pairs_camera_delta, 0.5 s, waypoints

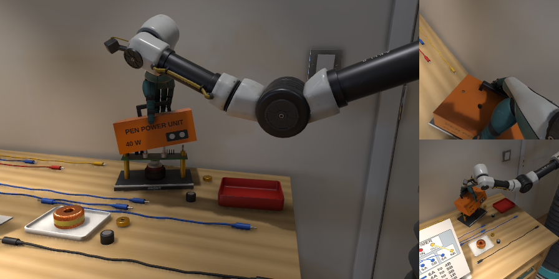R -150 -61 820, -6 97 25, -14 -25 96, 96, tips 15 -19 120, 21 110 122, 4 111 123, -12 111 120, -28 106 101. Base. Camera 1138, 3 -97 -23

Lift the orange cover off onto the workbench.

position x=+0 y=+14 z=+3 rotation rx=+2.4 ry=-1.7 rz=+6.2 grip=-14 thumb thumb_x=-1 thumb_y=+14 thumb_z=+3 index index_x=+0 index_y=-14 index_z=+4 middle middle_x=+1 middle_y=-9 middle_z=+3 ring ring_x=+0 ring_y=-7 ring_z=+2 little little_x=+0 little_y=-1 little_z=+1 | base forward=+0 left=+0 turn_left=+0.0
